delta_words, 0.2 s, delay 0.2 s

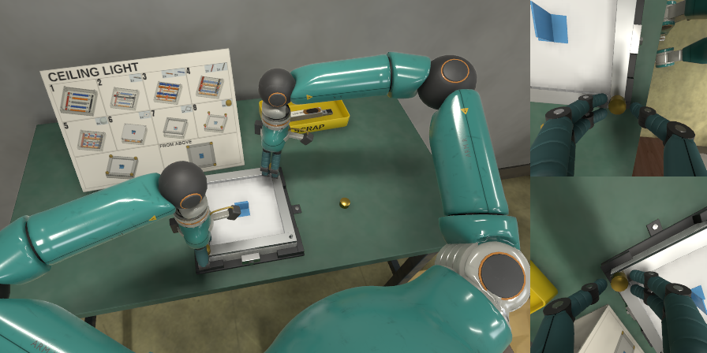R 31 665 521, 1 100 0, -25 0 -97, 31, tips 0 -25 146, 12 23 147, -12 24 147. L -119 665 297, 0 100 1, 23 1 -97, 31, tips 0 24 145, 12 -24 147, -12 -23 147. Base. Camera 738, 1 81 59, 100 -1 0

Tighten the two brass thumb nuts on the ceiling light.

R left 1 near 1 ccw 52 open 1t500500500i500500500m500501500 L right 1 away 1 ccw 52 tipright 1 close 1t500499500i500500500m500500500
